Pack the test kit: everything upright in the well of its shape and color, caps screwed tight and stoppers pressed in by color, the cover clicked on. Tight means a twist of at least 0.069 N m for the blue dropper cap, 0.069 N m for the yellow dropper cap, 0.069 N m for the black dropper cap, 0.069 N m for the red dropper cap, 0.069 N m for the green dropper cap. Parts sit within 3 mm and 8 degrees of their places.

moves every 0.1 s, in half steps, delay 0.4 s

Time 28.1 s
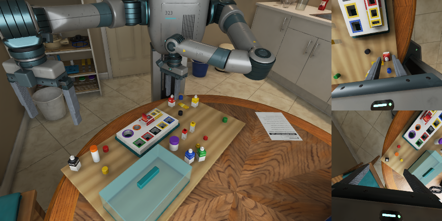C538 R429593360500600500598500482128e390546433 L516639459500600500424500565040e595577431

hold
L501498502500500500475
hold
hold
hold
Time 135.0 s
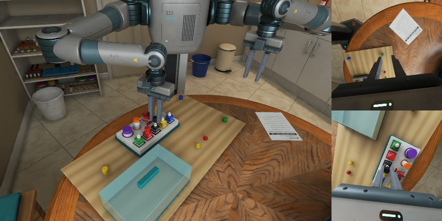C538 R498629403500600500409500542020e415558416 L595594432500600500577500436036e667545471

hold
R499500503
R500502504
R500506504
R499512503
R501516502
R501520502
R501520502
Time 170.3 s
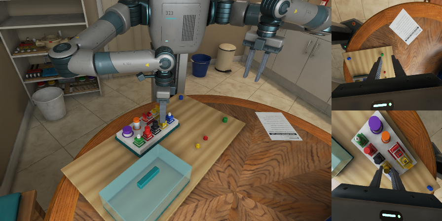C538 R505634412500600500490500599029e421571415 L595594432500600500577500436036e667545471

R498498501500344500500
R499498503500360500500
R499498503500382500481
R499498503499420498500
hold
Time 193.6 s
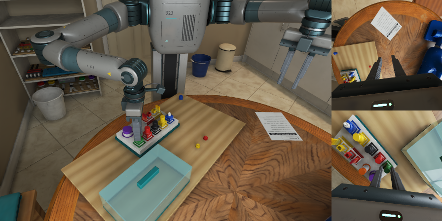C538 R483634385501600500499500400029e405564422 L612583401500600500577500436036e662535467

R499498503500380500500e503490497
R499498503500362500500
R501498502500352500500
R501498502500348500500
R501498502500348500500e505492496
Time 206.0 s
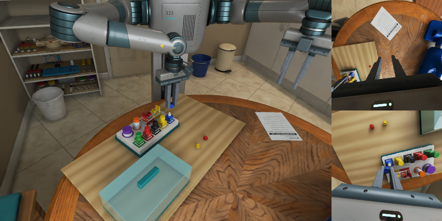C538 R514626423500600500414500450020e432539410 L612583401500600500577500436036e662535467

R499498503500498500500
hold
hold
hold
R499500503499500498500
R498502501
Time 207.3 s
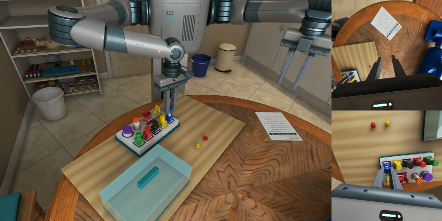C538 R513630421500600500418500442020e431542410 L612583401500600500577500436036e662535467

hold
hold
hold
R498500501500528500500
R498500501500560500500
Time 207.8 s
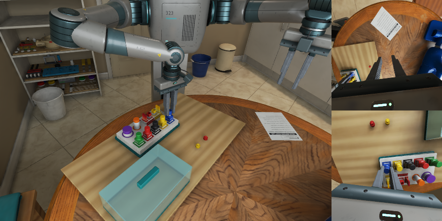C538 R513633421500600500418500442020e431543410 L612583401500600500577500436036e662535467

R498500501500602500500
R498500501500630500500
R501500502498648501500e499512498
R501500502498658501500
R501500502498662501500
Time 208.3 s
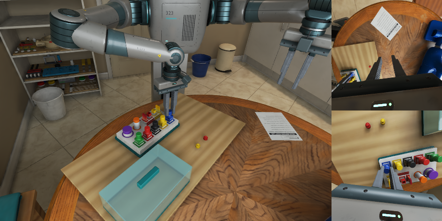C538 R513633421500600500410500456020e431544410 L612583401500600500577500436036e662535467

R501500502500664500500e497512499
R500500500499664498500
R500500500499664498500
R499500503500664500500e500512500
R499500503500664500500
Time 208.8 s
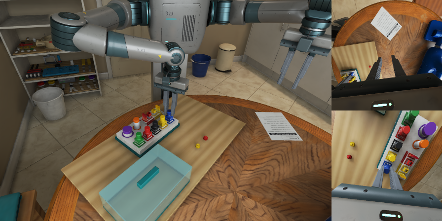C538 R513634421499600499413500550020e431546410 L612583401500600500577500436036e662535467

R499500503500662500500
R499500503500662500500
R498500501500664500500e498516501
R498500501500664500500
R498500501500664500500
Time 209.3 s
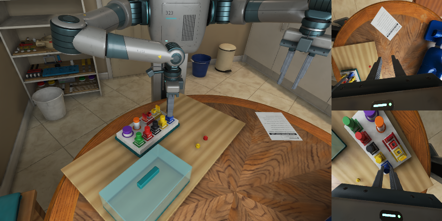C538 R513634421499600500502500600020e431548410 L612583401500600500577500436036e662535467

R498500501498664501500e498516501
R498500501498664501500
R499500503498664501500e500512500
R499500503500664500500
R499500503500660500500
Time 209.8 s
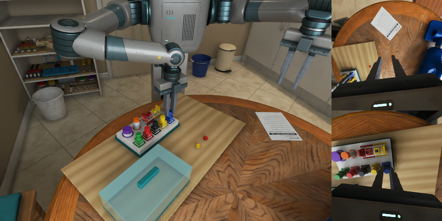C538 R513634421500600501589500546020e430551410 L612583401500600500577500436036e662535467

R499500503500644500500e498512501
R498500501500622500515
R498500501500582500509
R499500503500546500500
hold
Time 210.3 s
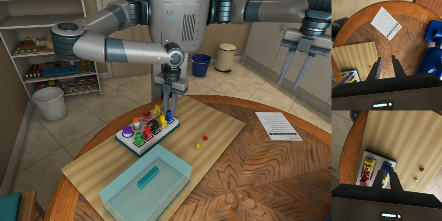C538 R513634421500600500584500445020e429554410 L612583401500600500577500436036e662535467

R501498502500502500500
R501498502500474500500
R500498500500444500500
R498498501500406500500
R499498503500378500500e499488498
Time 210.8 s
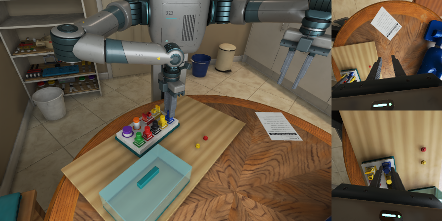C538 R513634421500600500551500414029e429555410 L612583401500600500577500436036e662535467

R499498503500360500500
R499498503500350500500
R498498501500348500500e506484498
R498498501500346500500
R498498501500346500500
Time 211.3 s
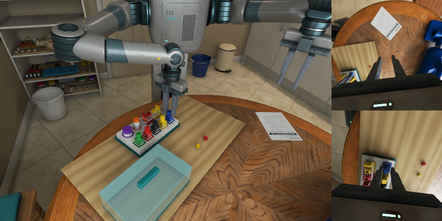C538 R513634421500600501585500447029e430554410 L612583401500600500577500436036e662535467

R499498503500344500500
R499498503500344500500e504486499
R499498503500344500500
R498498501500346500500
R499500503500346500500
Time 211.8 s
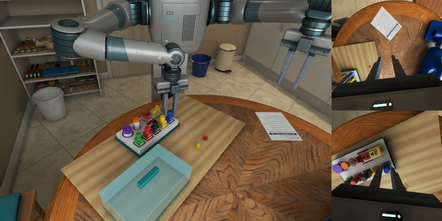C538 R513634420500600500590500543029e430551410 L612583401500600500577500436036e662535467

R499500503500346500500
R499498503500346500500e506490500
R498498501500344500500
R500498500500344500500e502486499
R500498500500344500500
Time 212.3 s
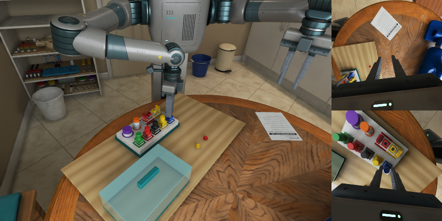C538 R513634421500600500511500599029e431549410 L612583401500600500577500436036e662535467

R499498503500346500500
R499500503500346500500e502488499
R499498503500348500500
R498498501500364500500
R499498503499386498481
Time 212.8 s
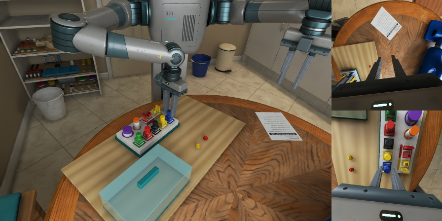C538 R513634420500600500421500562029e431547410 L612583401500600500577500436036e662535467

R499498503499422498500
hold
hold
R498498501500494500500
hold
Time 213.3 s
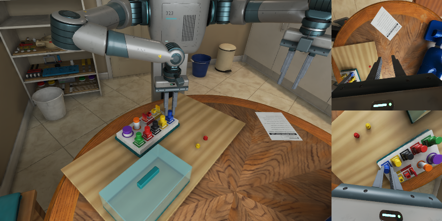C538 R513634421500600499403500477020e432545410 L612583401500600500577500436036e662535467

hold
hold
R498498501500526500500
R498500501500556500500e502500499
R499500503500596500500
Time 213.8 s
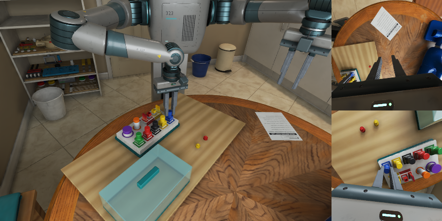C538 R513634421501600500407500464020e431545410 L612583401500600500577500436036e662535467

R499500503500624500500
R499498503498642501500
R499498503500650500500e502510499
R499498503500652500500
R499498503500654500500
R499498503500654500500
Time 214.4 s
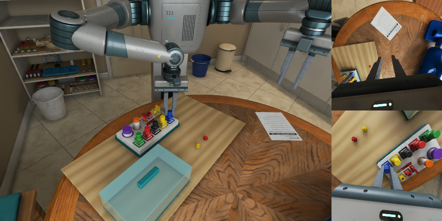C538 R513634421501600500400501503020e431545410 L612583401500600500577500436036e662535467

R499500503500654500500e502512499
R499500503500654500500
R499500503502656499500
R501498502502656499500
R501498502502656499500e500512500
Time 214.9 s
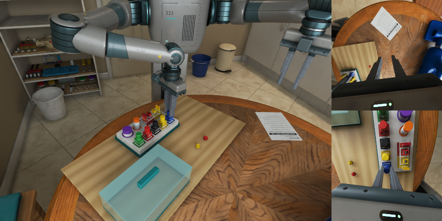C538 R513634421500600499447501585020e431547410 L612583401500600500577500436036e662535467

R501498502500654500500
R499500503500654500500
R499500503500654500500
R499500503499656498500e494516502
R499498503499656498500
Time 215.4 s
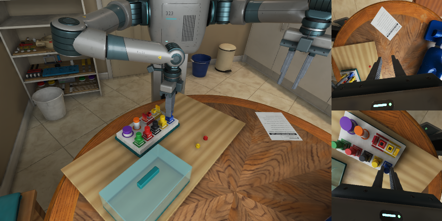C538 R513634420499600500544500590020e431550410 L612583401500600500577500436036e662535467

R499498503499656498500
R499498503500654500500
R501498502500652500500e492514501
R500498500500636500500
R500498500499614498514
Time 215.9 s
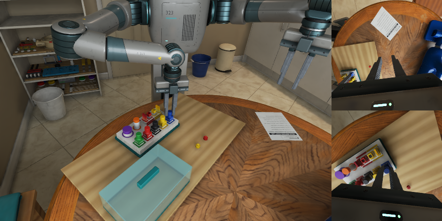C538 R513634421499600500600501510020e430552410 L612583401500600500577500436036e662535467

R499500503499578498509
R499500503
hold
R499498503500502500500
R499498503500476500500
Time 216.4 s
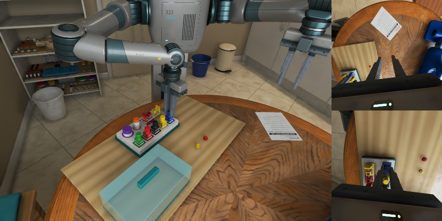C538 R513634420500600501567501425027e430555410 L612583401500600500577500436036e662534467

R499498503500444500500
R500498500500408500500e506490498
R500498500500378500500
R500498500500360500500
R499498503500352500500e507482497
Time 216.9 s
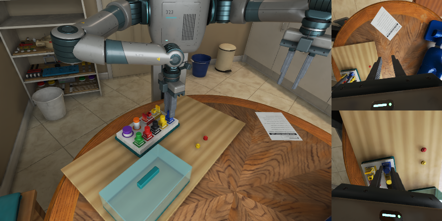C538 R513634421500600500553500415029e429556410 L612583401500600500577500436036e662534467

R499498503500348500500
R498498501500348500500
R498498501500346500500
R498500501500346500500e504486499
R499498503500346500500
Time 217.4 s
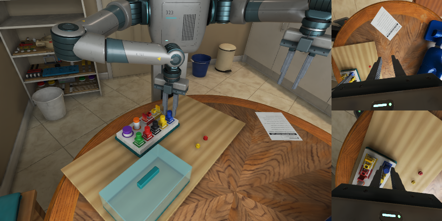C538 R513634420500600501596500473029e430554410 L612583401500600500577500436036e662535467

R499498503500346500500
R499498503500346500500
R499500503500346500500
R498498501500348500500e502486499
R499498503500348500500
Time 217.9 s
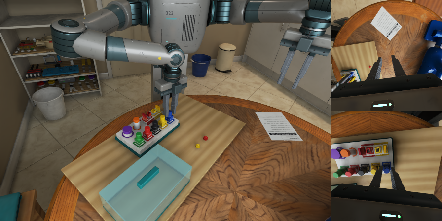C538 R513634420500600500574500567029e431550410 L612583401500600500577500436036e662535467

R499498503500348500500
R499498503500346500500
R498498501500346500500e500490500
R498498501500346500500
R498498501500346500500e500488500
